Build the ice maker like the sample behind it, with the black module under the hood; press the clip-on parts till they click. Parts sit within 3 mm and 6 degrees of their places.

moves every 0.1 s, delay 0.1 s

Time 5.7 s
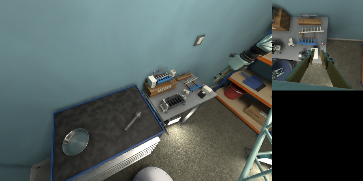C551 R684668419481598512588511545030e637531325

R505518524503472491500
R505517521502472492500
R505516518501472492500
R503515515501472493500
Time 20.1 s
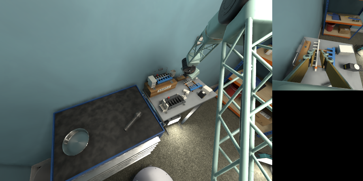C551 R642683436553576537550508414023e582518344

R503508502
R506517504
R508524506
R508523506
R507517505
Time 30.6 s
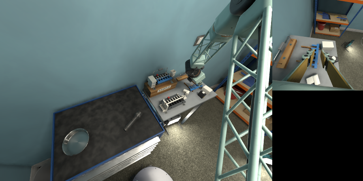C551 R648680414559577526540500409029e584511339

hold
hold
hold
R503508501
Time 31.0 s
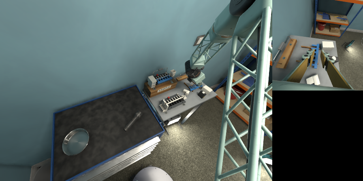C551 R648680414559576526541500409029e584511339

R507517503500499500500
R510524504
R509523504
R507518504
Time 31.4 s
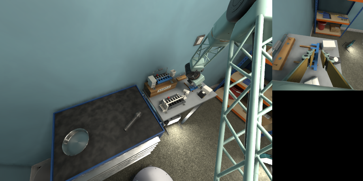C551 R651687415559577526541500409029e586516341

R505513503
R504509502
R503507501
R503506501
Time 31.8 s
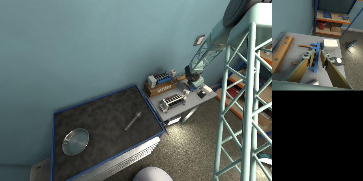C551 R653693416559576526541500409029e589522344

R502503501
hold
hold
R500499500500500500470
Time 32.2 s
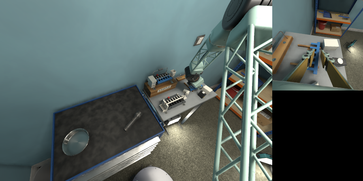C551 R653694417559576527541500409029e589523345

hold
R500500500
hold
hold
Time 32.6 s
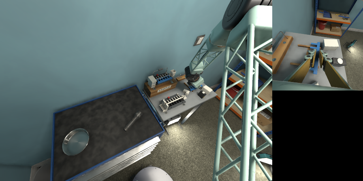C551 R653693417559576527541500409015e589523345

hold
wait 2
R500491500
R499481499
R495470496
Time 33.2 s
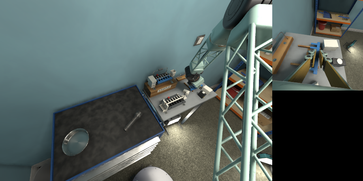C551 R653690417559576527542500409014e588520343

R489468491499500501500
R477470481
R465474470
R457480464
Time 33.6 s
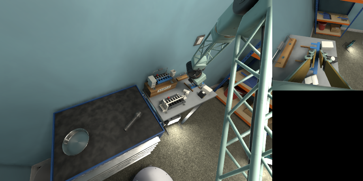C551 R644677410558577528542501409014e582506336

R455484462
R455488461
R454489460
R453491460
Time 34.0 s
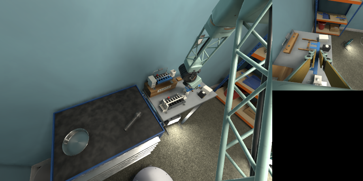C551 R625671394558576528542501409014e569496331

R453493460
R453496460
R453497459
R453500459
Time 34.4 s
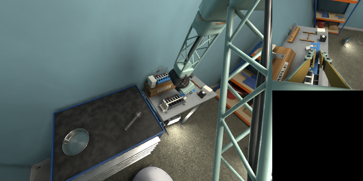C551 R606668378558576528542501409014e555489326

R454504461
R460510467
R469516474
R483519485
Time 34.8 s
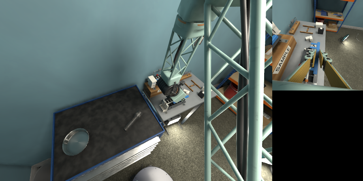C551 R589671364559576528542501409014e541490327

R493518493
R498514498499501501500
R499508500
hold
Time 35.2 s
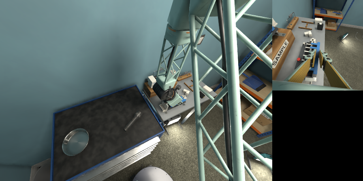C551 R587677362559577526541500409014e538494330

R500501500
hold
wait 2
R500501500
R501503500
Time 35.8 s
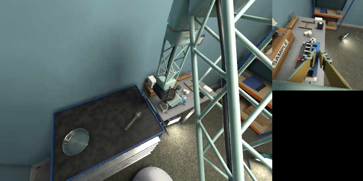C551 R587677362558577526541500409014e539495331

R501505500
R500505499
R500504499
R500503500
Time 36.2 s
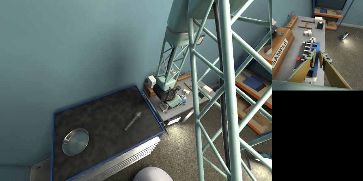C551 R587679362559577526541500409014e539497333

R501503500
R500503500
R500504500
R500505500499500500500
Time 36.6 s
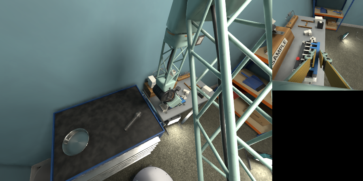C551 R587680362559577527541500409014e538498334

R500505500
R500505499
R500505500
R500507500
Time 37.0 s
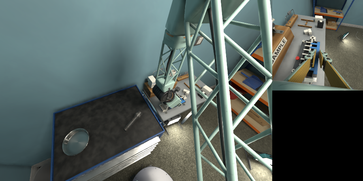C551 R587682362559577526541500409014e538499335

R500510500
R501512500
R501513500
R501512499
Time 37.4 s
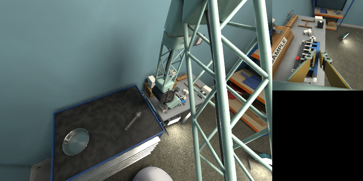C551 R587682363560576526541500409014e538500336

hold
hold
R501507499499500501500
R501503500500500500500
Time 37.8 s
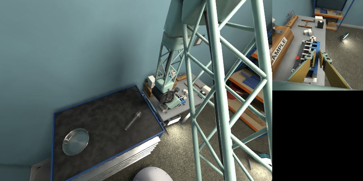C551 R587682363560576527541500409014e538500336

R501501500
R501500500500500500510
R501500500500500500508
hold
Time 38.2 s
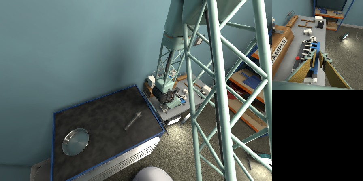C551 R587682362559576527541500409015e538500335

hold
R500499500
R497492498
R493484497500499500500
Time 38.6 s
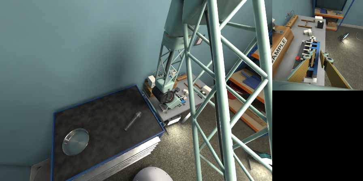C551 R588682362559576527541500409023e537499334

R491481496499495499500
R494482498499489499500
R499485502499482500500
R503487505499477500500
